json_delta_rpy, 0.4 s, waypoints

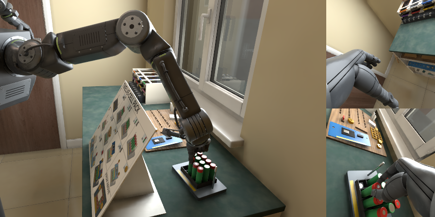R 146 -688 84, 6 0 -100, 100 -6 6, 7, tips 13 25 105, 13 51 106, 6 37 55, -8 35 49, -18 35 44. L 446 227 348, 0 0 -100, -100 0 0, 81, tips 13 10 103, 18 -89 104, 3 -90 105, -11 -90 102, -24 -88 86. Base. Camera -478 -746 500, 90 24 -38, 28 -96 6

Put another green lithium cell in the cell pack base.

{"right": {"position": {"x": 0.0, "y": -0.6, "z": -5.6}, "grip": 0.00, "thumb": {"thumb_x": 0.8, "thumb_y": 7.3, "thumb_z": -1.6}, "index": {"index_x": 1.0, "index_y": -7.5, "index_z": -2.1}, "middle": {"middle_x": -0.1, "middle_y": 0.0, "middle_z": 0.7}, "ring": {"ring_x": 0.0, "ring_y": 0.1, "ring_z": -0.3}, "little": {"little_x": 0.3, "little_y": 0.0, "little_z": 0.0}}, "left": {"position": {"x": 0.3, "y": -0.3, "z": -0.2}, "rotation": {"roll": -0.1, "pitch": 0.0, "yaw": 0.0}}, "base": {"forward": 0.1, "left": 0.0, "turn_left": 0.0}}
